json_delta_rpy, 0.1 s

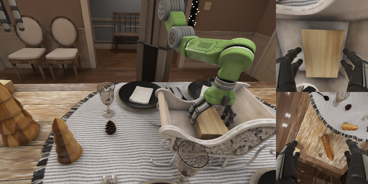R 687 -67 446, 0 0 -100, 26 97 0, 126, tips 18 -74 147, 18 74 147, -18 74 147, -18 -74 147. L 340 580 159, 0 0 -100, -62 79 0, 112, tips 18 64 146, 18 -64 147, -18 -64 147, -18 64 146. Camera 828 622 548, -64 -52 -56, -65 76 3

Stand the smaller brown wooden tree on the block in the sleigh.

{"left": {"position": {"x": 7.2, "y": -8.3, "z": 17.2}, "rotation": {"roll": 0.6, "pitch": -0.3, "yaw": 0.0}}}
